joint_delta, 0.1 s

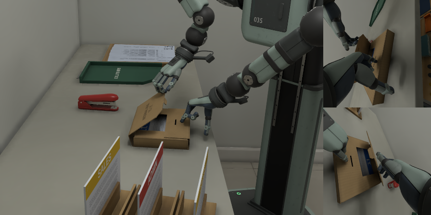R joints 117 12 39 138 62 41 37, 391 -157 106, -1 -1 -100, 99 -16 -1, 0, tips 54 80 67, 20 68 88, 4 71 93, -11 66 89. L joints 92 21 43 112 -4 23 -107, 411 -29 40, 28 -11 -95, -16 97 -16, 57, tips 13 10 103, 13 -82 105, 5 -37 63, -8 -33 55. Torso joints 727. Base. Camera 1254 786 579, -61 -70 -38, -76 65 3

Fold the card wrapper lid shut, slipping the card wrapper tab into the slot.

R436468491490506569500500t500501499i500500500m500500500r500500500 L497494498493508499503497t500500500i502505501m500500500r500499501 T501 B500500500
